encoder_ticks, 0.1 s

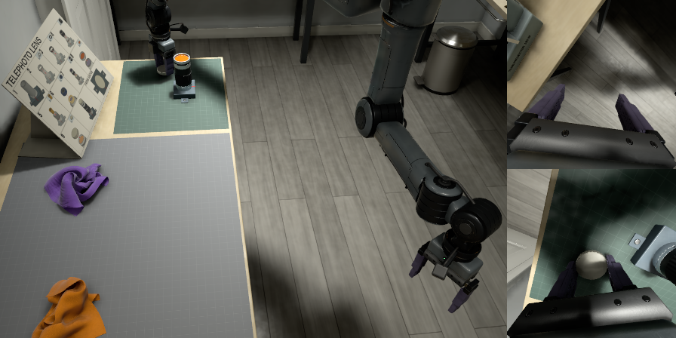R joints 54 70 -110 78 -35 -2 87, 314 -548 31, 0 0 -100, -22 98 0, 54. L joints 2 -2 73 102 27 -97 87, 152 622 127, 12 4 -99, 12 -99 -3, 94. Torso joints 600. Base. Camera 773 876 1008, -36 -60 -71, -87 49 4
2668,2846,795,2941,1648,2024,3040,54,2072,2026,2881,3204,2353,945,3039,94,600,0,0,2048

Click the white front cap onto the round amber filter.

2707,2907,816,3027,1590,1994,3035,44,2072,2026,2881,3204,2353,945,3038,94,600,0,0,2048
